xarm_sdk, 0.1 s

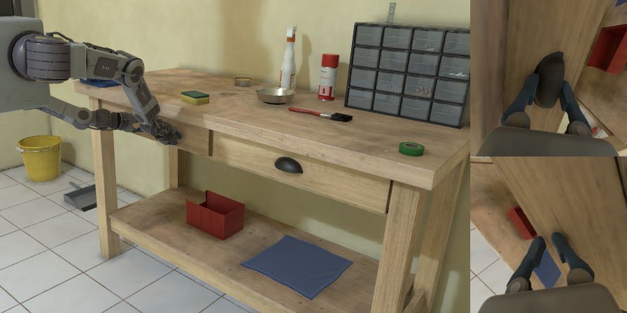R 595 -55 743, 83 21 -51, 55 -26 79, 10. L 596 109 768, 94 -23 -24, -24 3 -97, 29. Base. Camera -504 -1165 1244, 75 57 -34, 61 -79 4
right.set_servo_cartesian([594.7, -55.4, 743.3, 123.0, -19.5, 92.3])
right.set_gripper_position(117)
left.set_servo_cartesian([596.0, 108.7, 768.1, -104.1, -1.8, -103.3])
left.set_gripper_position(339)
base.move(0.0, 0.0, 0.0)

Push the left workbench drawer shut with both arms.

right.set_servo_cartesian([598.0, -56.5, 747.2, 122.3, -19.5, 92.4])
right.set_gripper_position(145)
left.set_servo_cartesian([598.9, 109.6, 767.1, -104.4, 0.0, -103.3])
left.set_gripper_position(659)
base.move(-0.1, 0.0, 0.0)
